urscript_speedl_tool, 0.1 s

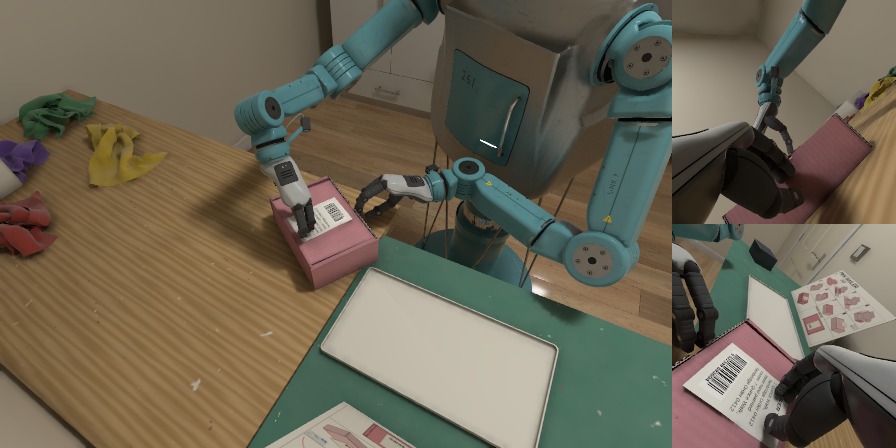R -107 577 521, 0 100 -1, 42 -1 -91, 24, tips 15 30 123, 21 68 125, 4 70 125. L 25 613 577, -74 65 -17, 63 76 15, 18, tips 15 -31 125, 21 -63 125, 4 -64 126. Base. Camera 664, -5 75 66, 100 6 0

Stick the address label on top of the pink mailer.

speedl(in_tool([0.075, -0.004, 0.001, 0.00, 0.00, 0.00]), a=5) # right
rq_move(147) # right
set_thumb([-0.003, -0.010, 0.000]) # right
set_index([0.000, 0.000, 0.000]) # right
set_middle([0.000, 0.011, 0.000]) # right
speedl(in_tool([0.006, -0.006, 0.005, 0.00, 0.00, 0.00]), a=5) # left
rq_move(208) # left
set_thumb([0.000, 0.000, 0.000]) # left
set_index([0.000, 0.000, 0.000]) # left
set_middle([0.000, 0.000, 0.000]) # left
set_base([0.000, 0.000, 0.00])
